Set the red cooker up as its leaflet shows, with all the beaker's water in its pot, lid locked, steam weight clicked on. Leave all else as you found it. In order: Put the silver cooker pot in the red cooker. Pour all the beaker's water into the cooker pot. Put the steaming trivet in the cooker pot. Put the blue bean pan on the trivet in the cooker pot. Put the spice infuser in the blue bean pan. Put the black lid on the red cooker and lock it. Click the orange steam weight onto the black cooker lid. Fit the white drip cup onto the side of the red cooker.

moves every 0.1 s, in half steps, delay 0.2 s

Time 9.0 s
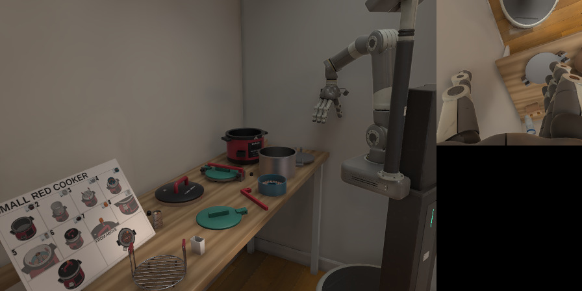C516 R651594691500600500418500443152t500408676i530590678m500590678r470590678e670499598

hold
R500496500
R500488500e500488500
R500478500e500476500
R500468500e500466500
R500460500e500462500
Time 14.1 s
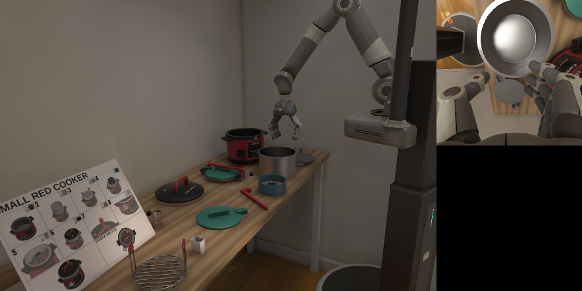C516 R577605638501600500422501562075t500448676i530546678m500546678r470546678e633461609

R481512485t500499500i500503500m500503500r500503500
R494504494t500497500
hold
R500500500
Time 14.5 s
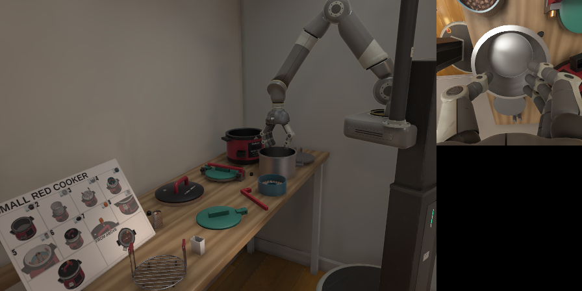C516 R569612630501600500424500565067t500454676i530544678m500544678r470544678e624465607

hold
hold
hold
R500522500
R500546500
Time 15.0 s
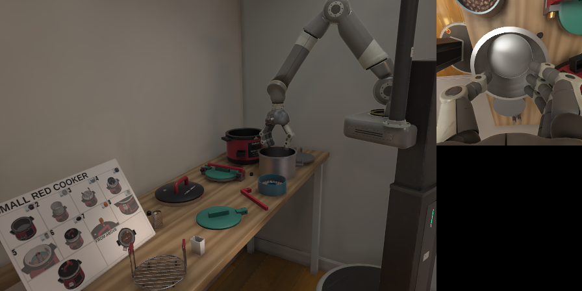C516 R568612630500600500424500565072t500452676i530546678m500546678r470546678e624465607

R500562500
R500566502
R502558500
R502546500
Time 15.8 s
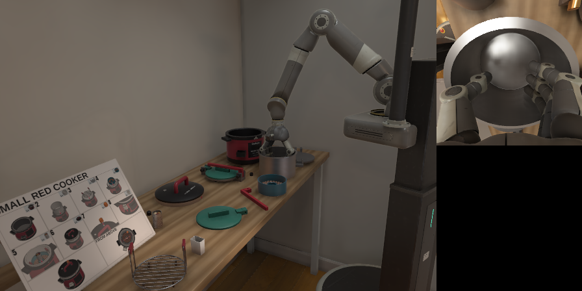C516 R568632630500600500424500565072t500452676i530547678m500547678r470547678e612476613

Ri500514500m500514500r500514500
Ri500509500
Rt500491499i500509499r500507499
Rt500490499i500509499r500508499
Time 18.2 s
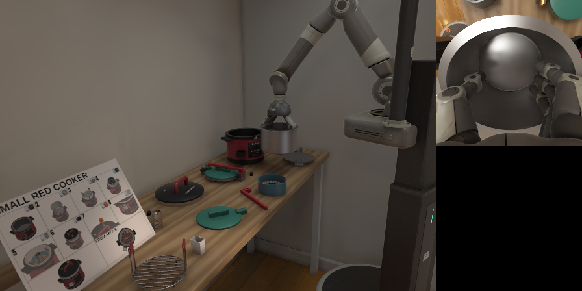C516 R572601640499600500427499568103t500438677i530559679m500564678r470560679e633460608

R479440559500522500500r500526493
R481460551500520500500i500531491r500527493
R486476537500516500500t500467489i500532490r500527492
R493488520t500466489i500533490r500528492
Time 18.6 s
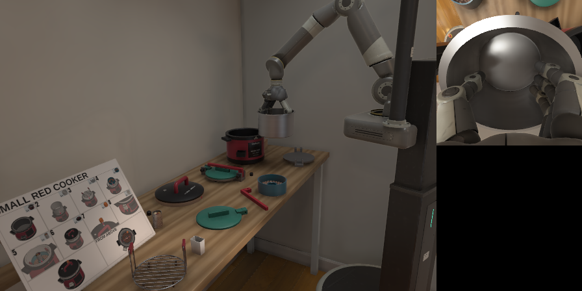C516 R569585652500600500437500578104t500437677i530559679m500564678r470560679e637459608

Ri500533489r500529491
R502496502i500534489
Ri500535489r500530491
Ri500536488r500531490
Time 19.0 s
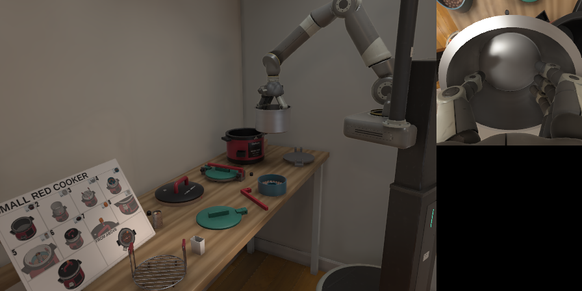C516 R567582658500600500443500582104t500437677i530559679m500564678r470560679e635460610

R500498500500502500500i500537488r500532490
Ri500537487r500532490
Rt500466489i500538487r500533490
Rr500533489
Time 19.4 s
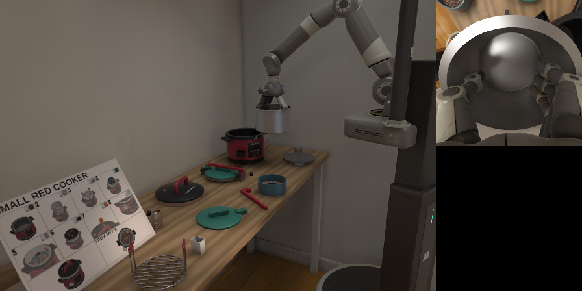C516 R567582658500600500443500582103t500437677i530560679m500564678r470561679e635460610

Ri500538486r500533489
R498496502i500538486r500533489
R483498517r500533489
R464498536r500533489
R439500559
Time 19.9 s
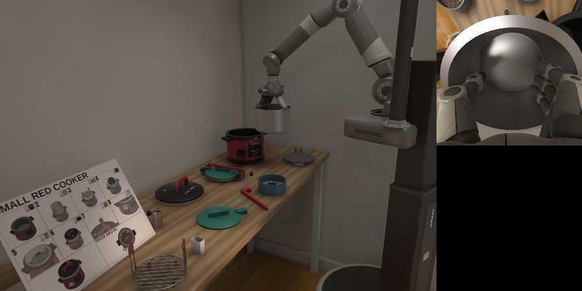C516 R567582658500600500444500583102t500439678i530562679m500564678r470563678e635460610

R424500576
R416500583r500534488
R414500583
R420500578i500537486
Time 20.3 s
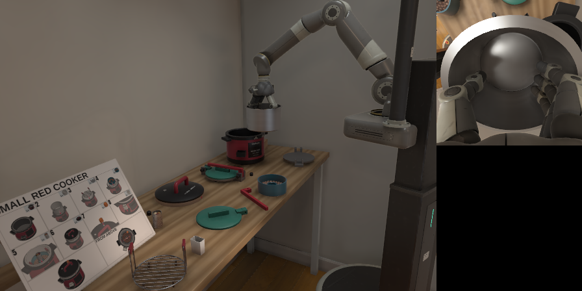C516 R555582670501600499444501583102t500439678i530563679m500564678r470563678e625468618

R428502570
R450518549
R473534525i500537486
R490538509
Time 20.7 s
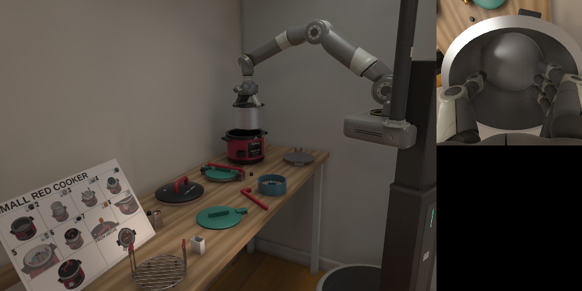C516 R537583687501600499444501583101t500440678i530563678m500564678r470564678e612487630

R498536502i500538486r500534488
R502534500
R502538498
R500556498
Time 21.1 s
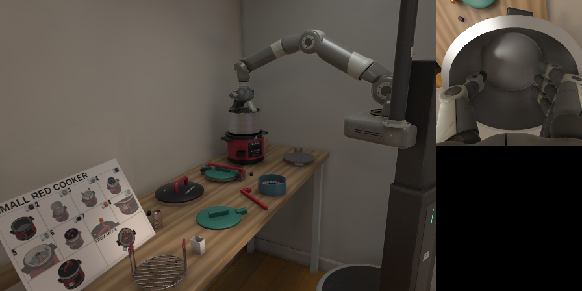C516 R533592691500600499444501583101t500440678i530563678m500564678r470564678e608494633

R500574500
R500580500i500538486r500534489
R502572500
R502552500i500539486
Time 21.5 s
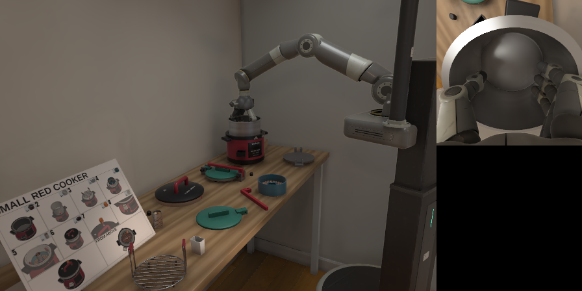C516 R533605690500600500444500583101t500440678i530563678m500564678r470564678e606499635

R502530500t500483495i500520494m500496500r500517495
R500514500t500505497i500495499m500488500r500494499
R500504500t500508498i500490500m500488500r500490500
R502502500i500488500m500488500r500488500
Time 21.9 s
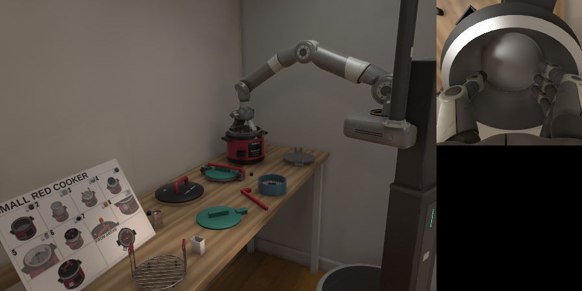C516 R533618691500600500444500583100t500441678i530564678m500564678r470564678e603505637

Ri500489500m500495500r500488500
R500500500t500502499i500495500m500495500r500495500
R498498502t500497499i500497500r500497500
Rt500507499i500492500m500492500r500492500
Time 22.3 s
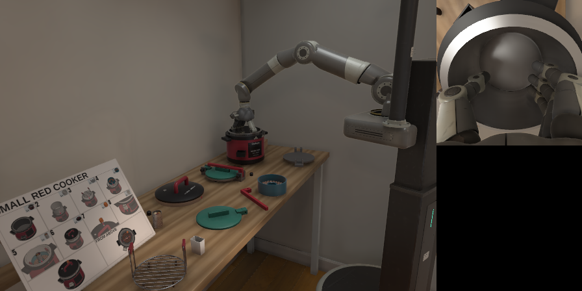C516 R533618691500600500444500583079t500448676i530552678m500550678r470552678e603505637

R500500502t500518498i500487499m500488499r500487499
Rt500503500i500499500m500499500r500499500
Rm500505500
Rt500492501
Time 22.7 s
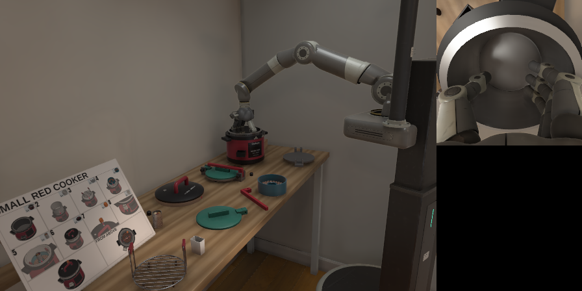C516 R533618691500600500444500583067t500453675i530544678m500543678r470544678e603506637

Rm500504500
R500496500
R500478500t500499500
R500454500
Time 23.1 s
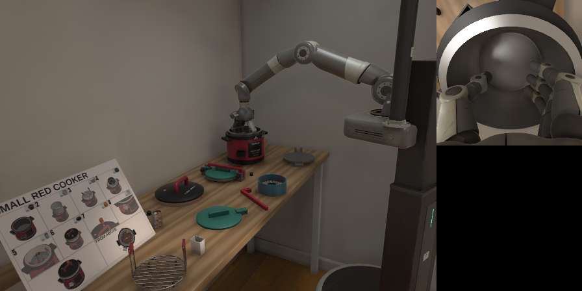C516 R533618691500600500444500583073t500451676i530547678m500547678r470547678e603506637

R500428500
R500414504502502500500
R503424528506516500500
R509444556512534503500t500498500i500503500m500502500r500502500
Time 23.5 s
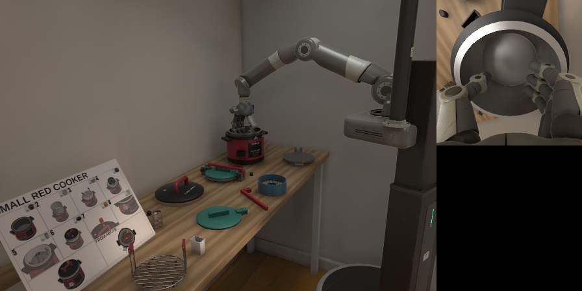C516 R533609691500600500444500583074t500450676i530547678m500547678r470547678e605501635

R517464565518548507500
R529476559523558511500i500502500
R535480550525562515500
R534482544525562519500
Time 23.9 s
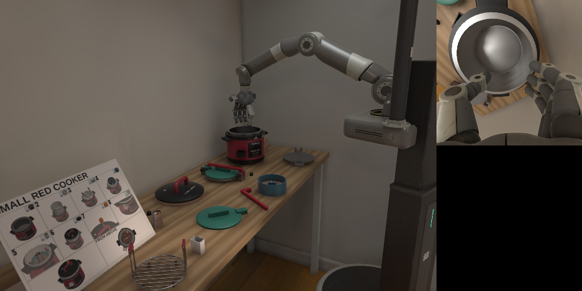C516 R535596701498600509465491593076t500450676i530549678m500549678r470548678e607496633

R536486544525560521500
R536490542523560523500
R536496542523558527500
R534500542524558531500
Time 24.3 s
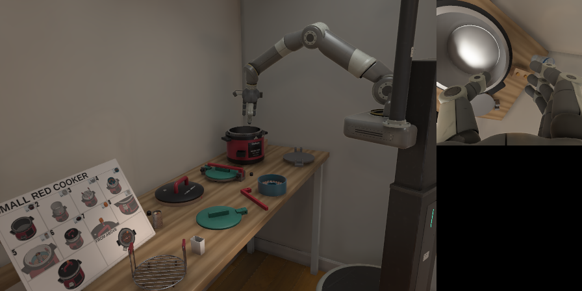C516 R542592713494595529513472595077t500449676i530549678m500549678r470549678e609487626

R532506544522556533500
R531514548522554535500
R527524555520554539500
R521534559520552543500
